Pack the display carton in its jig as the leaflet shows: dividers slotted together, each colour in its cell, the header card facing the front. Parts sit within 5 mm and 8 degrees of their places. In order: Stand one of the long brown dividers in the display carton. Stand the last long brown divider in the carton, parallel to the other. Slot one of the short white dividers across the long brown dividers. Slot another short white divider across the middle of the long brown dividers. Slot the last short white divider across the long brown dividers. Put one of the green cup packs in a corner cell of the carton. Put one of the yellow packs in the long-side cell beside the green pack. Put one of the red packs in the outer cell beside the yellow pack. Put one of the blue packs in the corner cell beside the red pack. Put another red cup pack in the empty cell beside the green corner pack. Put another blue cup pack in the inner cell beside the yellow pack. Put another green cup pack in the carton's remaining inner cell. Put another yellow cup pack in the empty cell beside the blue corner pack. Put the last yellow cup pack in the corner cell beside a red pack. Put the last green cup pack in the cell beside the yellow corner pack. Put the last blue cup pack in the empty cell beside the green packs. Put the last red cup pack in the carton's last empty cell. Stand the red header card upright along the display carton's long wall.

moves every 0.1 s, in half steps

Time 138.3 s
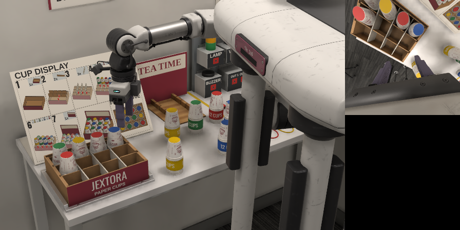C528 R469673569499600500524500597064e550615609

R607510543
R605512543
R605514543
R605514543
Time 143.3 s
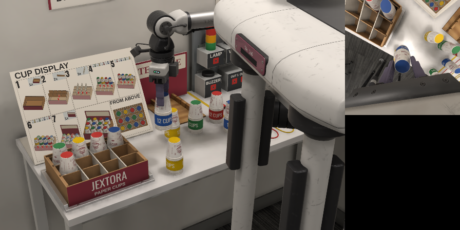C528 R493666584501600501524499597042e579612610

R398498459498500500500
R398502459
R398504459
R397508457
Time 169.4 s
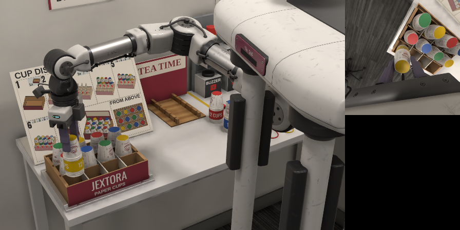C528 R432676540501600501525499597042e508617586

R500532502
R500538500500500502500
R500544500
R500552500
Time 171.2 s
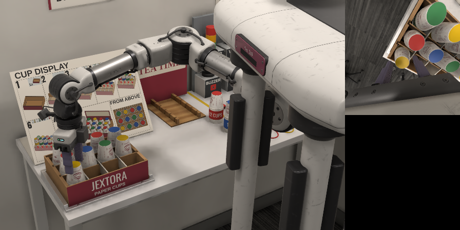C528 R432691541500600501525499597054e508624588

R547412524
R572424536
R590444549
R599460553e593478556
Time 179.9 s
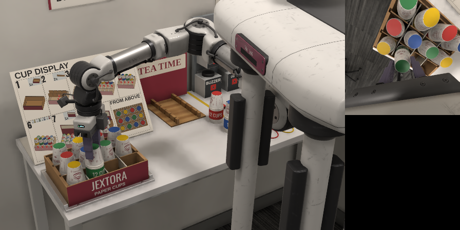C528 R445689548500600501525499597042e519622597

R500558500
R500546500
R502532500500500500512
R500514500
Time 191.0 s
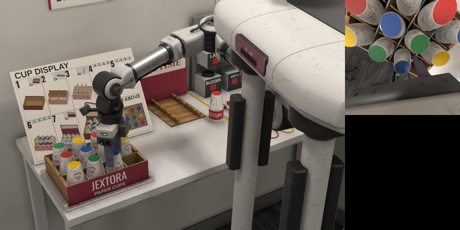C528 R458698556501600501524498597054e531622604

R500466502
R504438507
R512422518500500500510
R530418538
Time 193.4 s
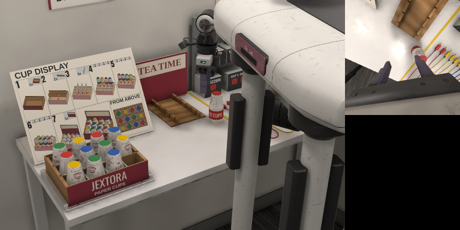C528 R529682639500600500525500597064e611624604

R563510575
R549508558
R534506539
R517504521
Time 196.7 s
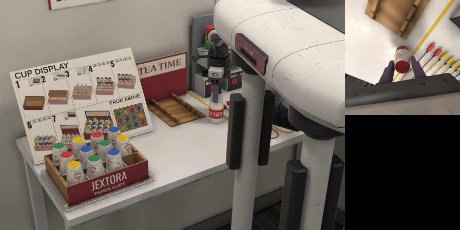C528 R540697652500600500525500597043e615634603

R487440478
R474428459502500500500
R458430436
R448442420
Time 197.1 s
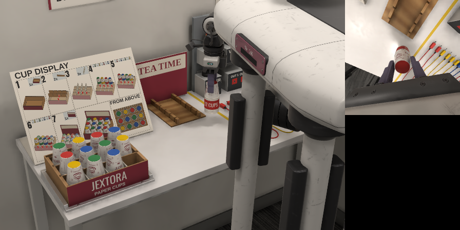C528 R533684642500600501525499597043e615627603

R441458409
R439466406
R438474402
R436478404
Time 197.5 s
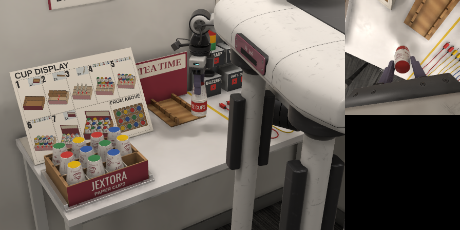C528 R521677624500600502525498597043e610621604

R434482405
R432484405
R432486405
R432488405
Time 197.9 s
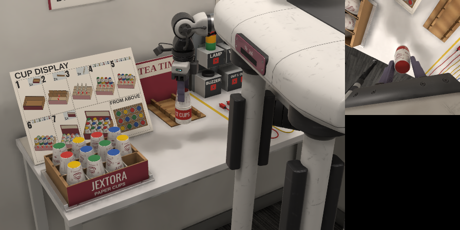C528 R507674605500600502525498597043e599616607

R431490407
R429494408
R427496408
R427500408e399494508
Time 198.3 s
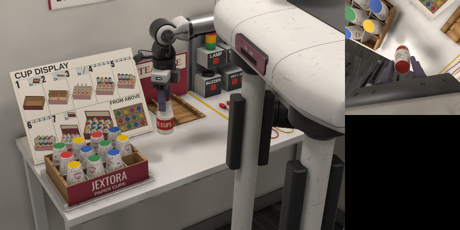C528 R492673587500600502525498597043e581611610

R425502411e390524512
R424506413498500499500e386526506
R423508420e390512495
R429510424
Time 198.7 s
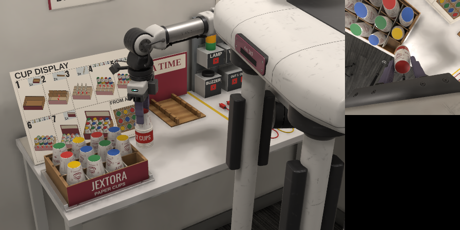C528 R477674570501600501525498597043e559614611

R445510441
R462508460
R481504482
hold
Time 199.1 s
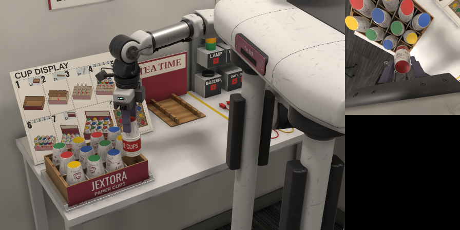C528 R470676563501600501525498597043e547614608

R500500500
hold
hold
R500514500500498500500
R500528500
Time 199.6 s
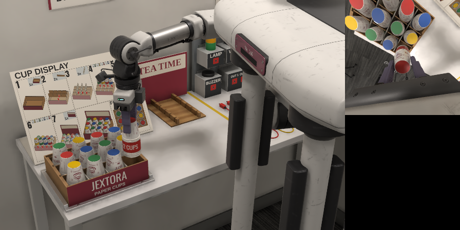C528 R470677563501600501524499597043e547614608

R500540500
R500544500
R501550498500500502500
R502556500
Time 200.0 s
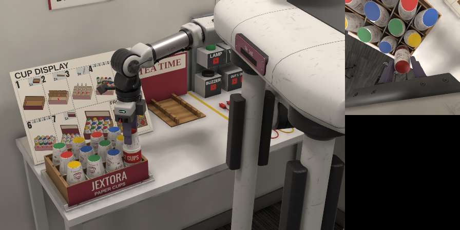C528 R470687563500600502524498597043e546618609

R500560500
R500558502
R500546500
R500530500500500500511
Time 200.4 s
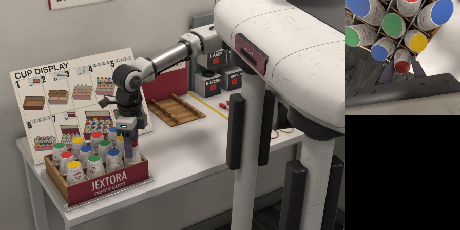C528 R470697563500600502524498597043e545623610

R500516500
hold
hold
hold
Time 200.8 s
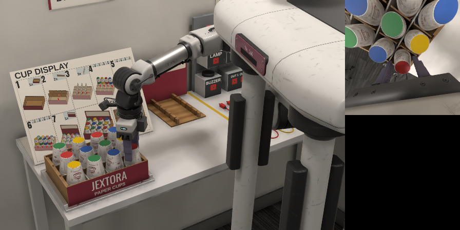C528 R470699563500600501524498597054e544624610

hold
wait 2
R500484500
R500464502
R500436510502500500500
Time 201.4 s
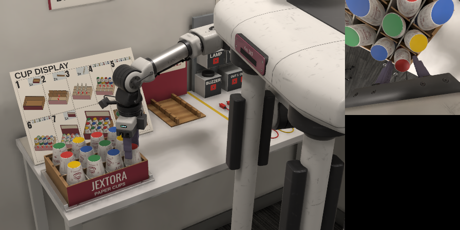C528 R470695563500600502524498597054e545623610

R501418522504498499480
R503412549506494499500
R505422573508492498500
R506438595508490498500
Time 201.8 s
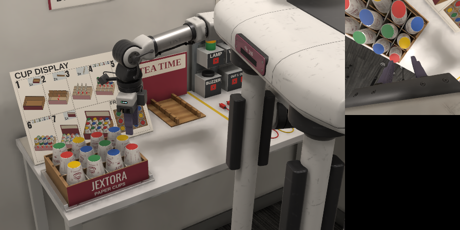C528 R471681570501600504522496598045e551615609

R507452605508486498500e543492506
R508466611510484498500
R508474613510484500500
R507482616510486500500
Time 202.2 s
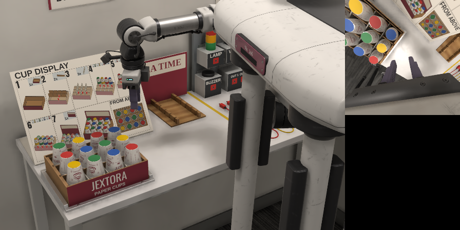C528 R473672591502600510512490599034e559613610

R507486617510486500500
R507490617510484500500
R509490617508482500500
R509492617508480500500
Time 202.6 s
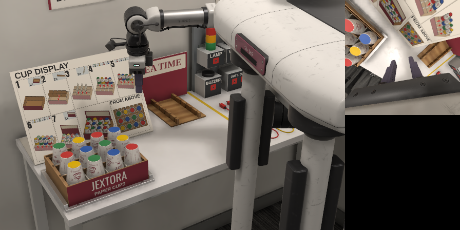C528 R474669614500599516501484599034e565614611

R507494617508478500500
R507494616511476502500
R507494616509474502500
R507494617509474502500
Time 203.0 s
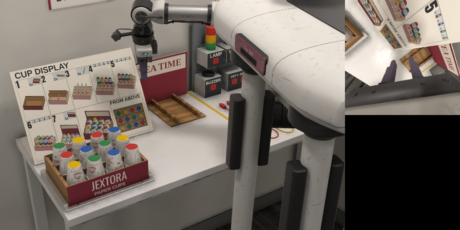C528 R477667640497598521484479596034e567617612

R505494618509472502500
R505496616509472502500
R506494614509470502500
R505496610507472503500
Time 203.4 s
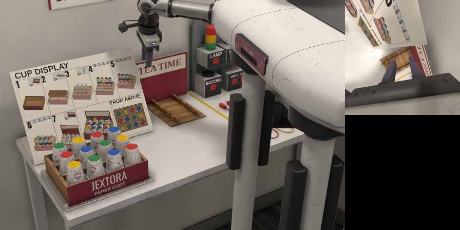C528 R478666661492597524468475591034e566620613

R504496602507474503500
R502498580507478503500
R502498553505484503500
R500498527
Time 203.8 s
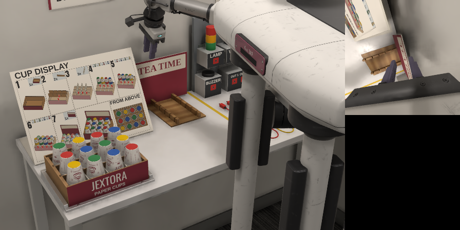C528 R480666680486596525452471583034e561623613

hold
R498500500
hold
hold
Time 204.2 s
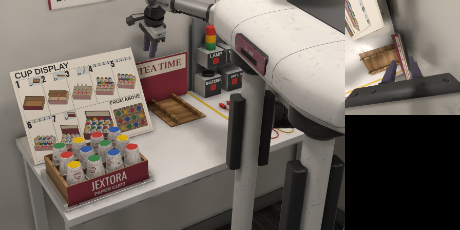C528 R480665681485596525452470583034e560623613

R501512506
R503528512502498501500
R502550518
R501562520
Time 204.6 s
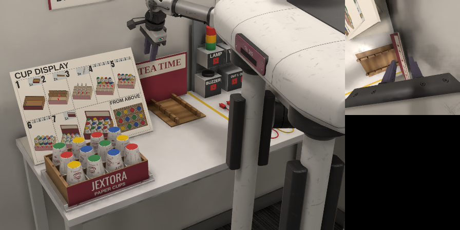C528 R480669682484595526451469582034e561626614

R496558517
R495542512
R495522505
hold
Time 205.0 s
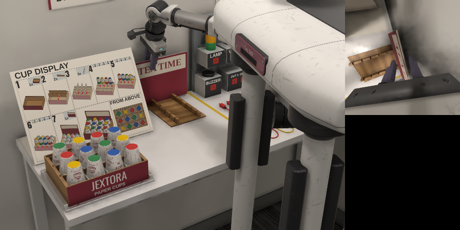C528 R480679686484595526451469582034e559631614

hold
R500500500500500500495
hold
hold
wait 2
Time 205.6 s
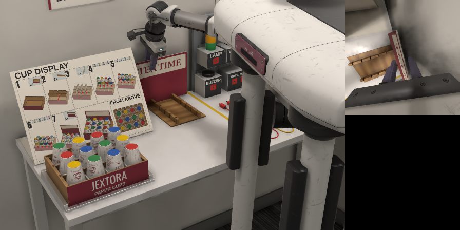C528 R480680686484595526451469582029e559631614

R500500500500500500495
hold
R500500500500500500495
hold
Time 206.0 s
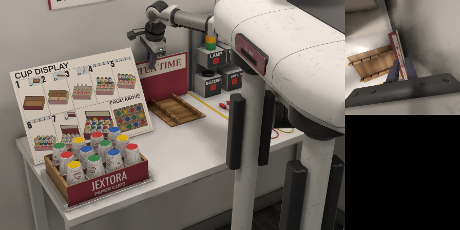C528 R480680686484595526451469582019e559631614

R500500500500500500495
hold
R500500500500500500496
hold
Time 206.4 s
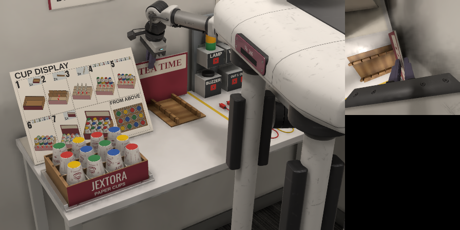C528 R480680686484595526451469582010e559631614

R500500500500500500497
hold
hold
R499500502502500501497
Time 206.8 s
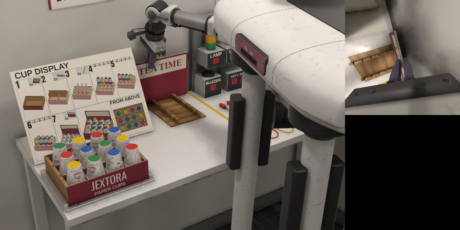C528 R480680685485596525451470582009e559631614

hold
hold
R500494500500500500500
R501488498498500499500
R503484495495500497500
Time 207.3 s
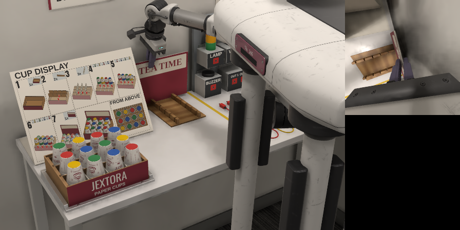C528 R480678685486596523451473583007e558630614

R503486495495500495500
R503490495495500495497
R503492495495500497500
R505492497493500497500
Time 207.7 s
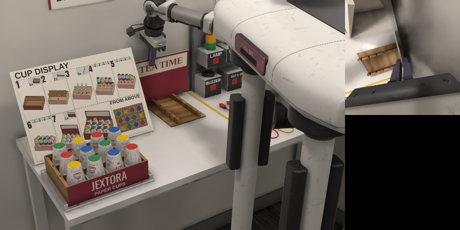C528 R481677683489598518450479584005e554629613

R505492495493500496504
R504492493492500494500
R506490490495500495504
R507486488498500499500
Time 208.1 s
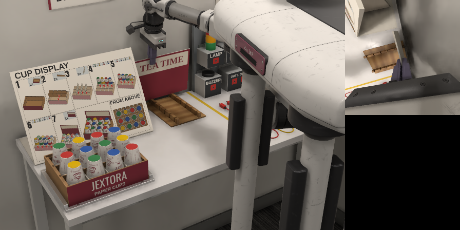C528 R482675682493599512449486585003e551628612

R511482485500500498504
R512482483
R516484480498500500500
R527486465498500500500
